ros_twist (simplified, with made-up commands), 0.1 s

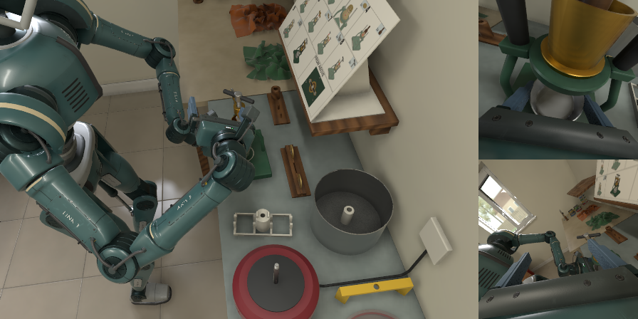R 454 -146 404, -8 98 -16, 90 0 -43, 110. L 496 21 65, 83 4 -56, 5 -100 -1, 89. Base. Camera 467 -737 965, 3 62 -79, 99 -12 -6

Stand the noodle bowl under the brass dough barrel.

right_twist: {linear: {x: 0.000, y: 0.000, z: 0.000}, angular: {x: 0.00, y: 0.00, z: 0.00}}
right_gripper: {position: 0.110}
left_twist: {linear: {x: 0.033, y: 0.002, z: -0.033}, angular: {x: 0.00, y: 0.00, z: 0.00}}
left_gripper: {position: 0.079}
cmd_vel: {linear: {x: 0.000, y: 0.000}, angular: {z: 0.00}}
